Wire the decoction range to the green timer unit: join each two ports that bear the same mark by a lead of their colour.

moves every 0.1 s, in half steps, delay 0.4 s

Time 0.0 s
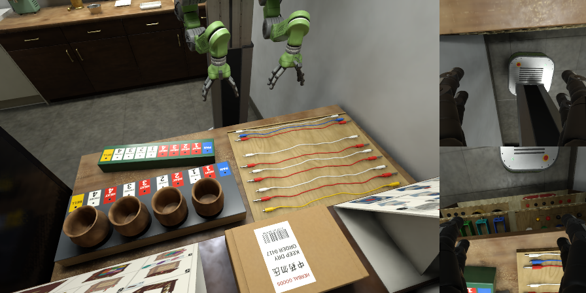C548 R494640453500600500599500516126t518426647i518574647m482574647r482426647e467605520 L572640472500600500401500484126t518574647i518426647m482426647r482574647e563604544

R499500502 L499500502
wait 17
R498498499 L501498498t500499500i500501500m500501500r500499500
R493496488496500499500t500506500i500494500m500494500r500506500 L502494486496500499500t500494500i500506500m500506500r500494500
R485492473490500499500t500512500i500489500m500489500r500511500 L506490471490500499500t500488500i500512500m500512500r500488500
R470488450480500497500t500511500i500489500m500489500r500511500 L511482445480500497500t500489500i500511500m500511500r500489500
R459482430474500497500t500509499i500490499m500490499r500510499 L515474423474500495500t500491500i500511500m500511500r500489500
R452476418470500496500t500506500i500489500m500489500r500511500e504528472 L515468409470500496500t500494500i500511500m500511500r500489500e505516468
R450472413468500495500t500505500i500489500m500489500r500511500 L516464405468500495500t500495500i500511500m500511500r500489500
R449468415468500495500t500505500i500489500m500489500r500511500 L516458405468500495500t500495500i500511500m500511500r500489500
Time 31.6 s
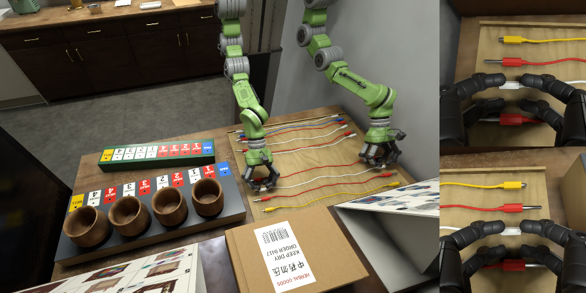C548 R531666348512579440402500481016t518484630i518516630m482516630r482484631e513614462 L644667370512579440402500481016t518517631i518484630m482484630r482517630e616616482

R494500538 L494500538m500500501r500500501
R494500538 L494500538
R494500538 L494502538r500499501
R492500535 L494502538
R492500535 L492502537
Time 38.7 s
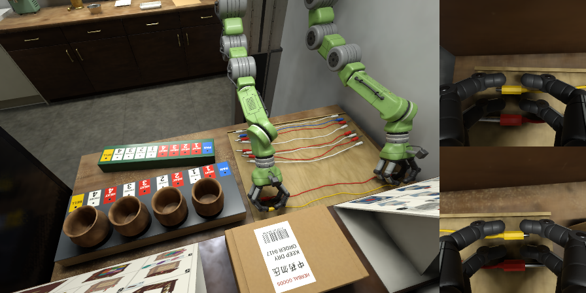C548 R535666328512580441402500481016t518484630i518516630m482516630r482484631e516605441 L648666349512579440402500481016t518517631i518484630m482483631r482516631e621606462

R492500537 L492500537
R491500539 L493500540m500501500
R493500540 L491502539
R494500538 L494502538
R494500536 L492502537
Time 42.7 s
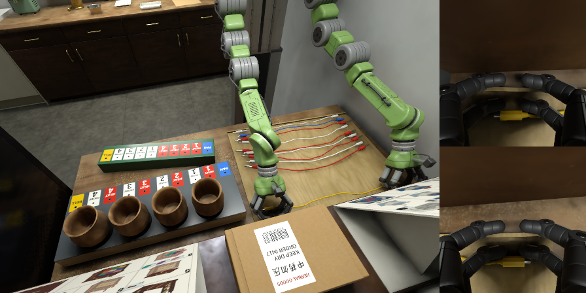C548 R536667321512579440402500481016t518484630i518516630m482516630r482484631e517604435 L649667343512579440402500481016t518517631i518484630m482484630r482516631e622601454

R492500537 L492500535
R494500536 L494500536r500501500
R494500536r500499500 L494500538
R494500538 L494500538
R492500537 L494500538
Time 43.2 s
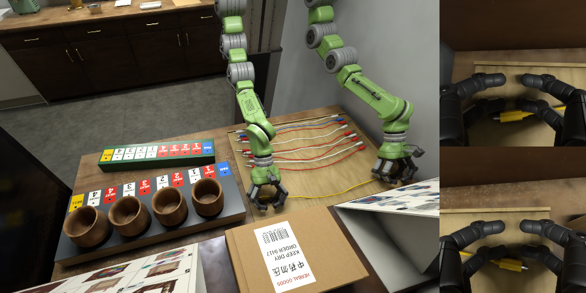C548 R534667331512579440402500481016t518484630i518516630m482516630r482484631e516612445 L647667353512579440402500481016t518517631i518484630m482484630r482516631e620610465

R492500537 L492500537
R494500536 L492500537
R494500536 L492500535
R495500532 L493500531
R496498522 L496498522
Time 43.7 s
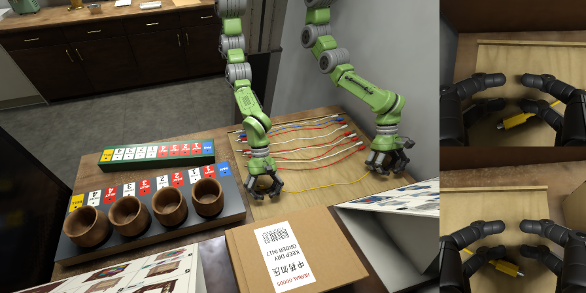C548 R532667340512579440402500481016t518484630i518516630m482516630r482483630e514617454 L645667362512579440402500481016t518517631i518484630m482484630r482517631e618615474

R497490510 L499492510r500499500
R499472502r500501500 L499472502
R500454500500498500500 L500454500502500499500
R499456502503490503500 L499456502505510497500
R499468504506480508500 L499468504508520494500
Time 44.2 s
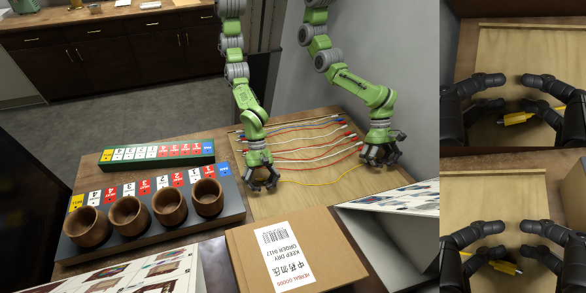C548 R531666346512579440402500481016t518484630i518516630m482516630r482483631e513620460 L644666368512579440402500481016t518517631i518484630m482484630r482517631e616618480

R499480504507472512500 L499480504511528491500
R497488503508466515500 L499486504513532491500
R495490503508464515500 L501492504513536489500
R496492505508464515500 L501492504513536489500
R498492506508464515500 L498490506513536489500
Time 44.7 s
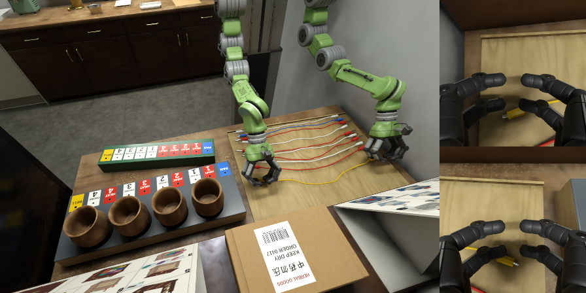C548 R531658346515582445405496468016t518484630i518516630m482516630r482484630e513616458 L644658368508582443400505493016t518517631i518484630m482484630r482516630e617614478

R496490505508464515500 L498490508513536489500
R494490507510464515500 L500492508513536489500
R496492507509468513500 L500492506513532491500
R498494506506480508500 L499494504510520494500
L499496504
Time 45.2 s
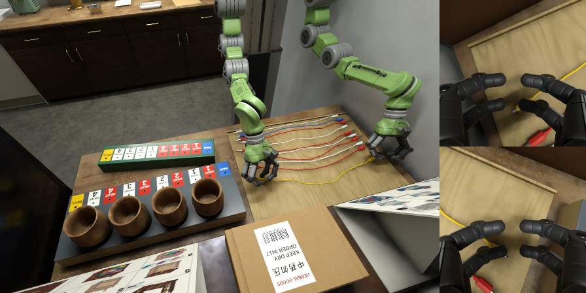C548 R530656347519588457422487439016t518484630i518516630m482516630r482484630e512611451 L643656369499588452405514527016t518517631i518484630m482484630r482516630e620609473

L499498504500502500500
hold
hold
R499496504502486507500 L499496504505514495500
R496494505507470512500 L500494506511528491500
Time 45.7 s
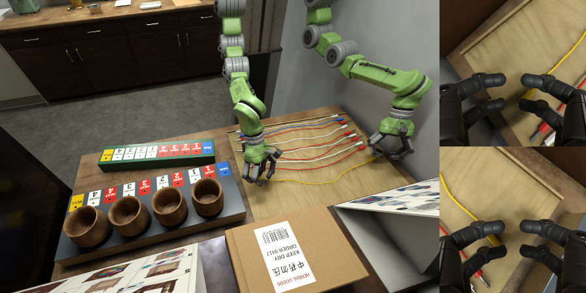C548 R530655348520591464433485427016t518484630i518516630m482516630r482484630e512608448 L643655370496591459411515542016t518517631i518484630m482484630r482516630e622606470

R495492505508464515500 L500492508513536489500
R494492507508464515500 L500492508513536489500
R495490509508464515500 L499492510513536489500
R495490511510464515500 L499490510513536489500
R493492510510464515500 L501492511515534490500
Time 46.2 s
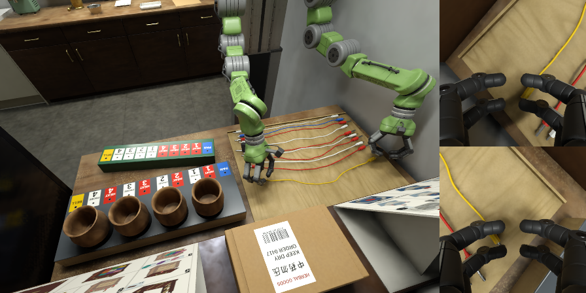C548 R529655349518594470447484416016t518484630i518516630m482516630r482484630e512605445 L643655371495594465420517557016t518517631i518484630m482484630r482516630e623603467

R493492509508464515500 L501490511513534489500
R493492509508466515500 L501492511513536489500
R493490509508466515500 L501492511513536489500
R493490510508464515500 L501490511513536489500
R493492510508464515500 L501490513513534489500
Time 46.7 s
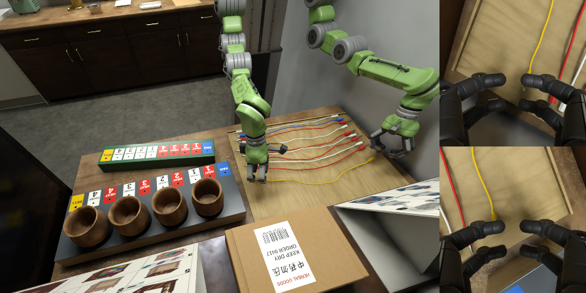C548 R527653351513598483480486403016t518484630i518516630m482516630r482484630e513599439 L644653374495598479444515581016t518517631i518484630m482484630r482516630e624597461

R493492509509468513500 L501492513513532489500
R493492509507474512500 L502494509511526491500
R494496507504484507500 L502494507505516495500
L501496504502506499500
R499498504
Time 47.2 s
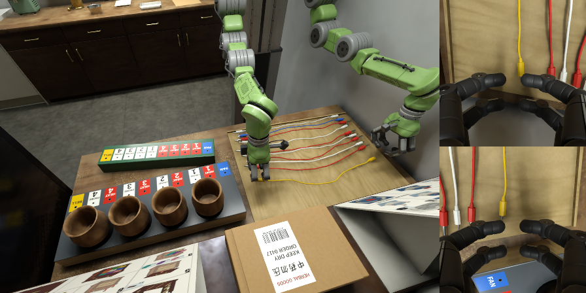C548 R525651353504600493512493401016t518484630i518516630m482516630r482484630e515594434 L644651376500600492474508596016t518517631i518484630m482484630r482516630e623592456

hold
L499498504
hold
hold
R499496504
hold
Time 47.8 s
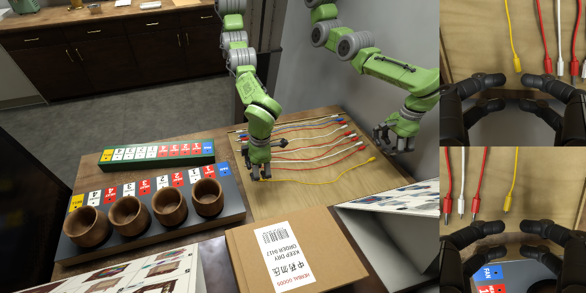C548 R525651354501600496520495402016t518484630i518516630m482516630r482484630e515593434 L645651377501600495481505598016t518517631i518484630m482484630r482516630e623591455

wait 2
R511510505500506500500 L491508502500494500500
R525522507502514501500 L482522499502486501500
R539536509504524501500 L473536494504478501500
R549544510504528501500 L467542491506474502500
R549550512504528499500 L469548493505474504500
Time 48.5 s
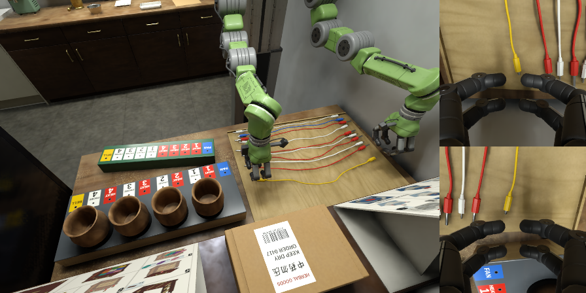C548 R525651354501600495518495402016t518484630i518516630m482516630r482484630e516593434 L644651377501600495479505598016t518517631i518484630m482484630r482516630e623592455

R541548509504524499500 L472546496503478503500
R525542507502516501500 L481542501502486501500
R511536505500506500500 L491534502500494500500
R501528504 L497528503
R499520504 L499522504
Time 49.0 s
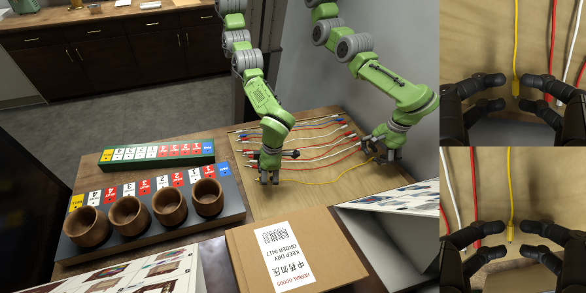C548 R537663355500600500495500400016t518484630i518516630m482516630r482484630e521594432 L637663375500600500459500591016t518517631i518484630m482484630r482516630e620592450

R499514504 L499516504
R499510504 L499508504
Re502498494 L499506504e500522500
R499506504r500499500 Lr500501500
Rr500499501 Lt500499500
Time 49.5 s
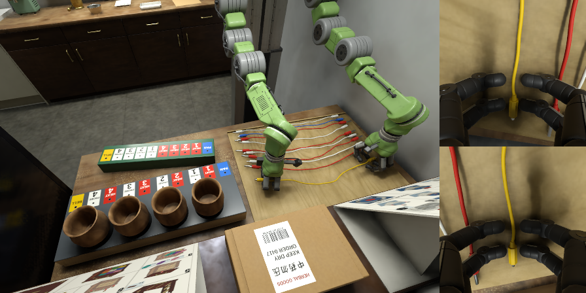C548 R538670356500600500493500400016t518484630i518516630m482516630r482484630e522595431 L636670374500600500457500590016t518517631i518484630m482484630r482516630e620593449

Lm500501501r500501501
Rt500500501
Rt500502501i500498501m500498501r500502501 Lt500497501i500502501m500502501r500498501
Rt500505501i500496501m500496501r500504501 Lt500495500i500504500m500505500r500496500
Ri500495500m500495500r500505500 Li500505500r500495500
